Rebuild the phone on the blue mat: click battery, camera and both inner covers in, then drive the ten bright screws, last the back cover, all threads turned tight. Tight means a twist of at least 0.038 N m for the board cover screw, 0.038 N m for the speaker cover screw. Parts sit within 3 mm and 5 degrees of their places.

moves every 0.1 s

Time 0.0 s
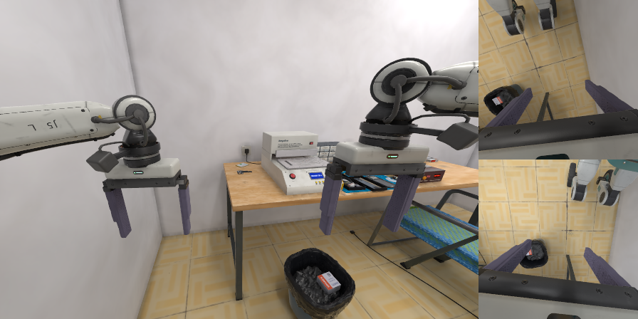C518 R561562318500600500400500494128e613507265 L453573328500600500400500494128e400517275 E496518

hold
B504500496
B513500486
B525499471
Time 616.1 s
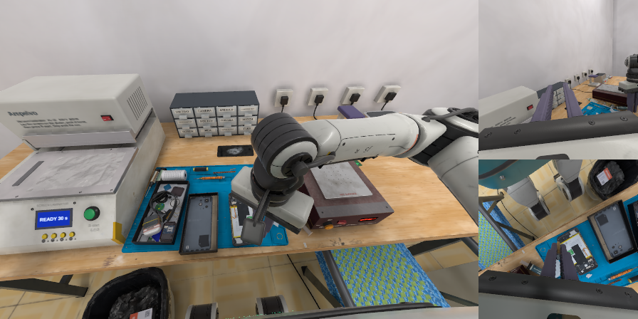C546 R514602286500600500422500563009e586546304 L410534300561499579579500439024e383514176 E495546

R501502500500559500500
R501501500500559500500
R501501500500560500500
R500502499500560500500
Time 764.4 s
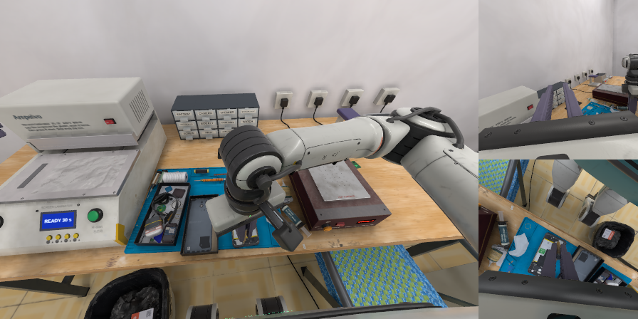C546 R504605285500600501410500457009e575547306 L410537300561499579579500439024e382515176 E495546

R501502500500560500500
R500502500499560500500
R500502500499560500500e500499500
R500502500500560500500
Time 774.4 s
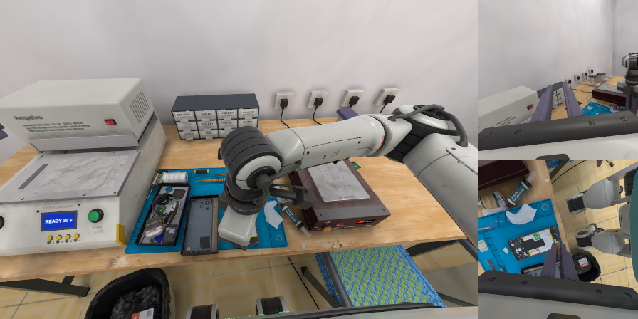C546 R504606285499600500461500408009e576546306 L410537300561499579579500439024e382515177 E495546

R501502500500547500500
R501502500500557499500
R501502500500559499500
R501502500500560500500
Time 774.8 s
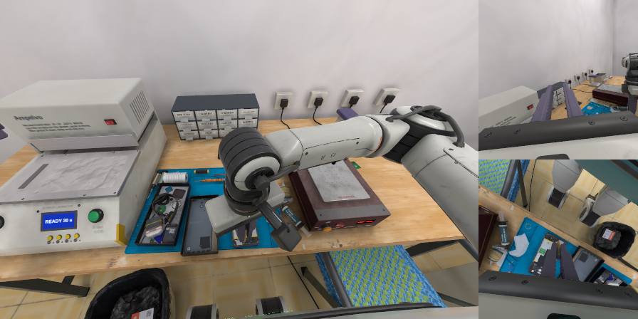C546 R504606285500600501410501457009e575546306 L410537300561499579579500439024e382515177 E495546

R501502500500560500500
R501502500500560500500
R501502500500560500500
R500502500500559500500
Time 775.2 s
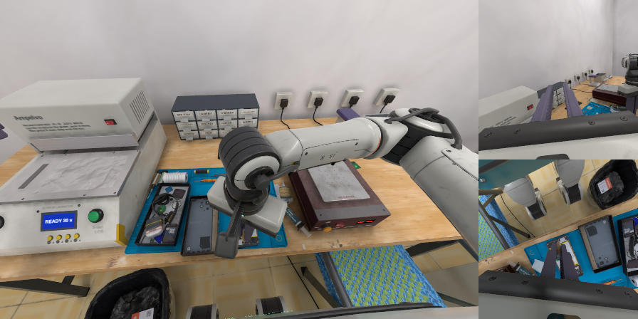C546 R504606285501600501415501553009e575547306 L410537300561499579579500439024e382515177 E495546

R500502500500559500500e500501500
R500502500500560500500
R501502500500560500500
R501502500500560500500
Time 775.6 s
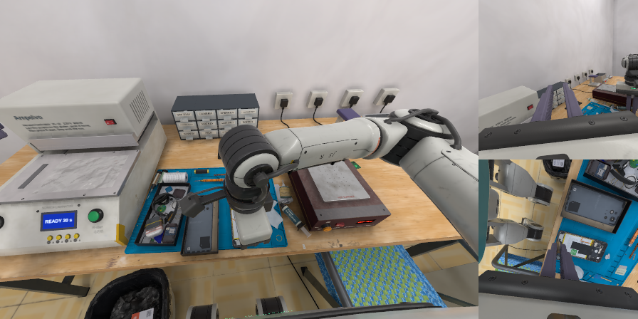C546 R504606285501600500477501597009e575548306 L410537300561499579579500439024e382515177 E495546

R501502499500560500500
R500502499500560500500
R500502499500559500500
R500502500500559500500
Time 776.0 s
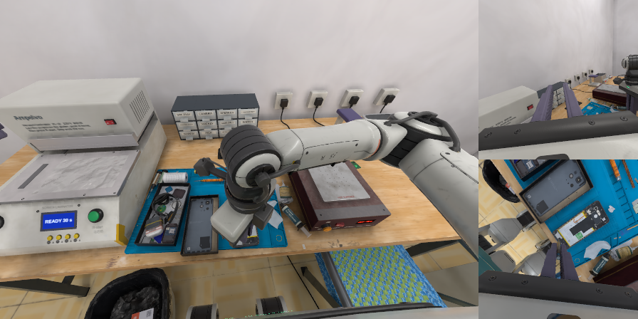C546 R504606284500600499569500572009e575549306 L410537300561499579579500439024e382515177 E495546

R500502500500560500500e501500500
R500502500500560500500
R500502500500560500500
R500502500500560500500
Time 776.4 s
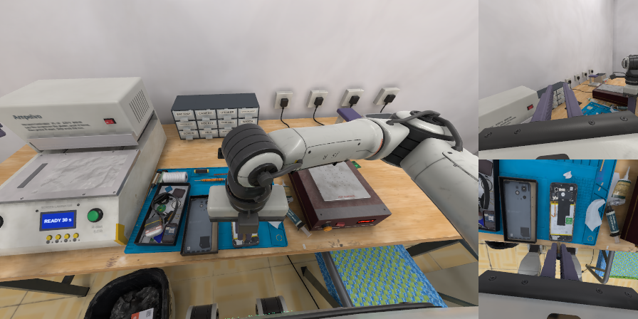C546 R504605284499600500600501491009e576548306 L410537300561499579579500439024e382515176 E495546

R500502500499555500500
R500502500499535500500
hold
hold
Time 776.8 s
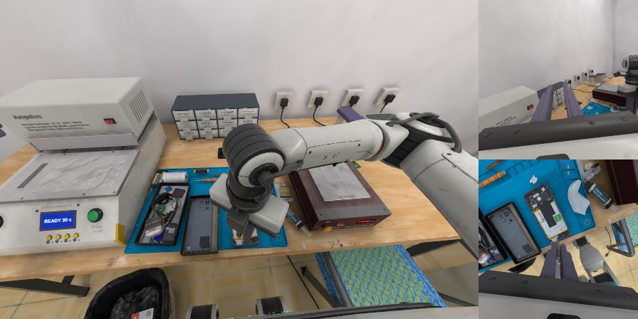C546 R504605284499600500588501452009e576549306 L410537300561499579579500439024e382515176 E495546

hold
R500501500
R499499500500497500500
R499499500500476500500
R500499500500454500500
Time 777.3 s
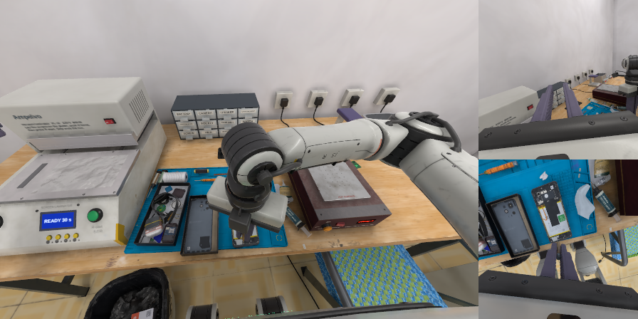C546 R504605284499600499597501475009e576549306 L410537300561499579579500439024e382515176 E495546

R501500500500444500500
R500500500500442500500
R500500500500442500500
R500500500500442500500
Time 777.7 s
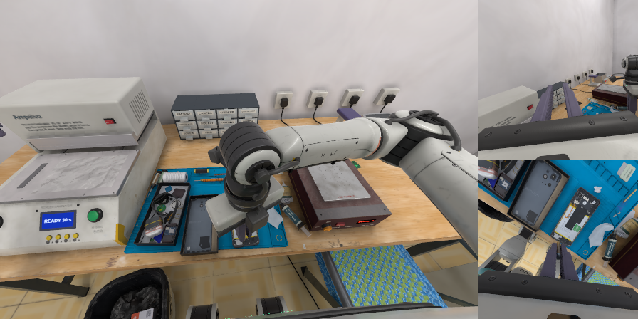C546 R504605284500600499581501559009e575548306 L410537300561499579579500439024e382515176 E495546

R501500500500442500500
R501500501500441500500
R500500501500441501500
R500499501500442501500
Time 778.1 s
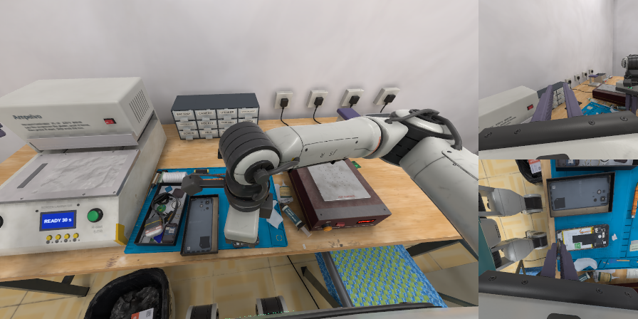C546 R504605285501600499505501600009e575548306 L410537300561499579579500439024e382515176 E495546

R500499500500442500500
R500500500500441500500
R499500500500441500500
R499500501500442500500
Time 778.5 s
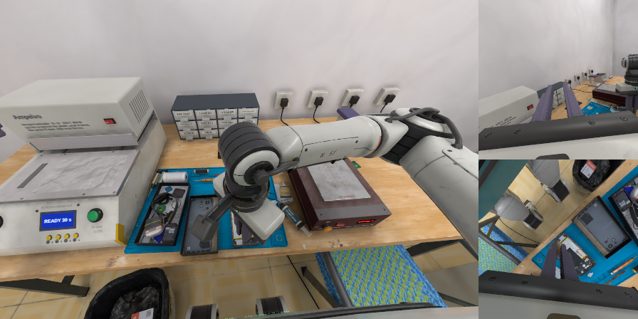C546 R504605285501600500425501566009e575547306 L410537300561499579579500439024e382515176 E495546

R500500500500442500500
R500500500500442500500
R500500500500442500500
R499500500500441500500
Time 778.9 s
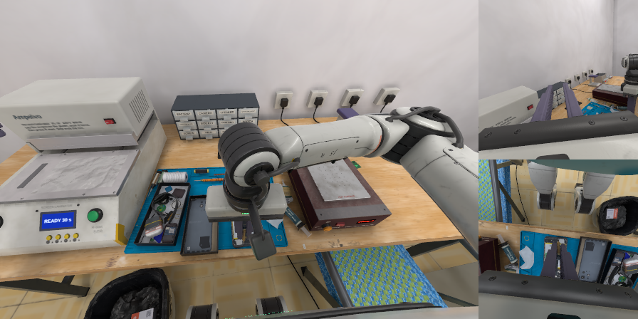C546 R504605285500600501401501484009e575547306 L410537300561499579579500439024e382515176 E495546

R499500500500441500500
R500500499500442500500
R500501499500442500500
R500501500500446500500
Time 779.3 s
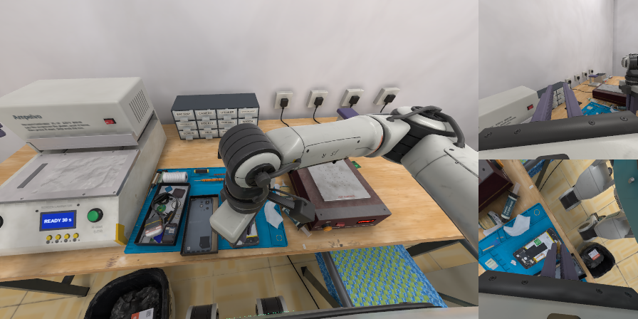C546 R503605285500600501450500413009e575546306 L410537300561499579579500439024e382515176 E495546

R501502500500466500500
R501503499500492500500
R501502499500523500500
R501502500500547500500
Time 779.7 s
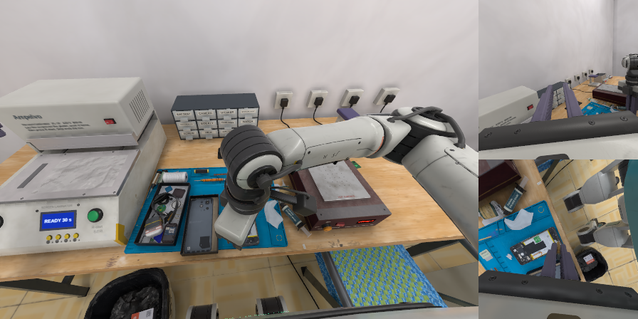C546 R504605285499600501445500416009e575547306 L410537300561499579579500439024e382515176 E495546

R501502500500557500500
R500502500500559500500e498500500
R500502500500560500500
R501502501499560500500
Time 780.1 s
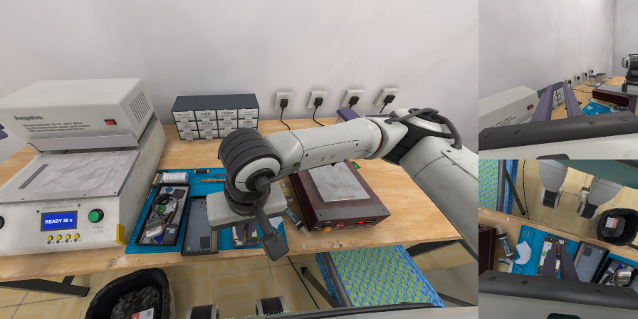C546 R504606285500600501402501478009e575547306 L410537300561499579579500439024e382515177 E495546

R501502501499560500500
R500502500500560500500
R500502500500560500500
R500502500500559500500
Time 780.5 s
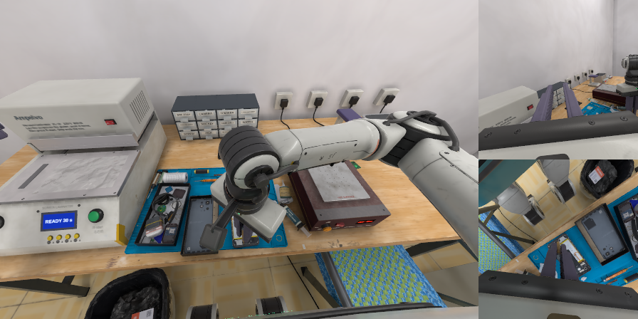C546 R504606285501600500429501570009e575549306 L410537300561499579579500439024e382515177 E495546

R501502500500559500500
R501502499500560500500e502500500
R500502499500560500500
R500502500500560500500
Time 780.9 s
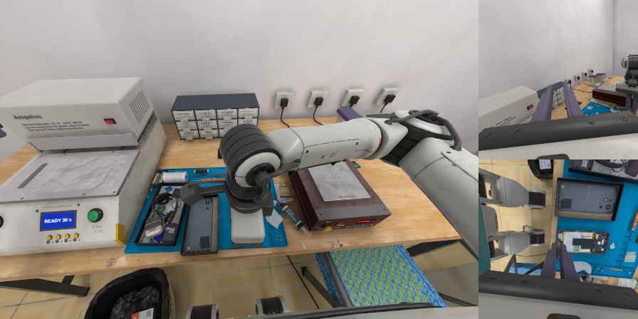C546 R504605284500600500510500600009e575548306 L410537300561499579579500439024e382515176 E495546

R500502500500560500500
R500502499500560500500
R500502499500560500500
R500502500499559500500
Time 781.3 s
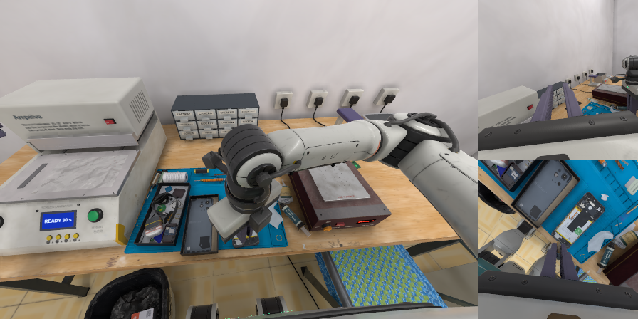C546 R504605284500600499584501555009e575549306 L410537300561499579579500439024e382515176 E495546

R500502500499559500500
R500502500500560500500
R500502500500560499500
R500502500500556499500
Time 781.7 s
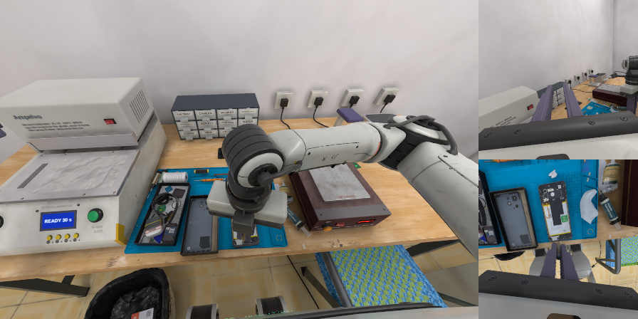C546 R504605284499600500598501480009e576551306 L410537300561499579579500439024e382515176 E495546

R500502500500535500500
R500502500500513500500
hold
hold
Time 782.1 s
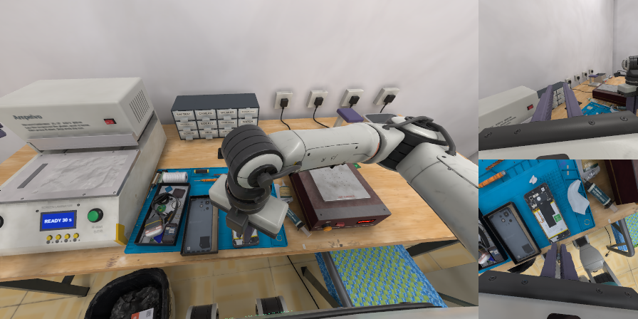C546 R504605284499600500587501451009e575551306 L410537300561499579579500439024e382515176 E495546

R500500500
R499499500500497500500
R499499500500476500500
R500499500500453500500
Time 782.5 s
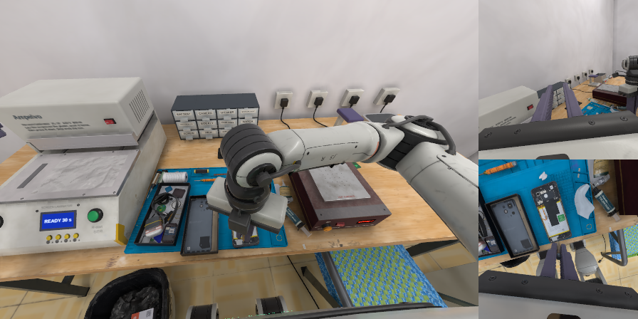C546 R504605284500600500597500475009e575551306 L410537300561499579579500439024e382515176 E495546

R500499501500444500500
R500500501500442500500
R500500500500442500500
R501500500500442500500
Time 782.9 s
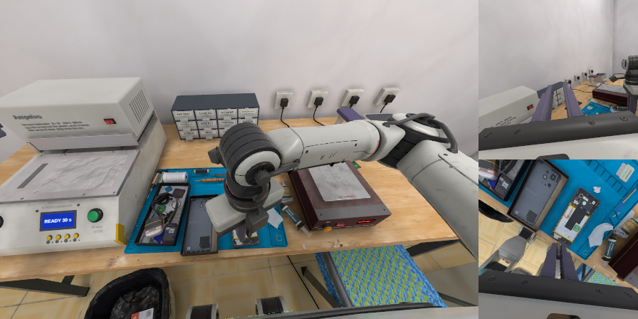C546 R504605284500600499581500559009e575550306 L410537300561499579579500439024e382515176 E495546

R501500500500441500500
R500500500500441500500
R500500500500442500500
R500500501500442500500
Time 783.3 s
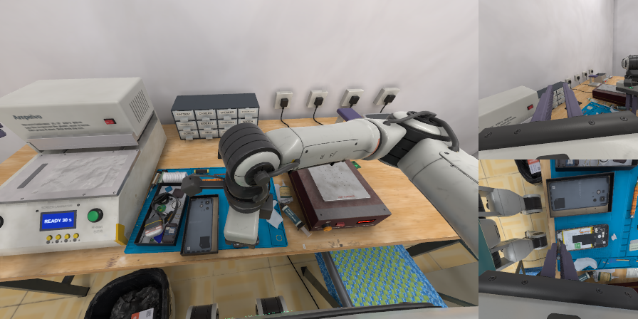C546 R504605285501600500505500600009e575549306 L410537300561499579579500439024e382515176 E495546

R500500501500441500500
R500500500500441500500
R500500500500442500500
R500500500500442499500
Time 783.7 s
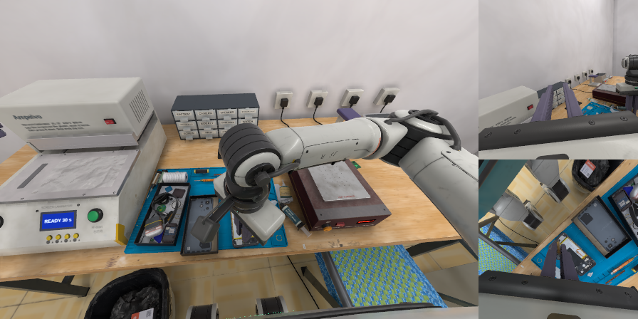C546 R504605285500600500425500566009e575548306 L410537300561499579579500439024e382515176 E495546

R500500500500442499500
R499500500500442500500
R499500500500441500500
R500500500500441500500
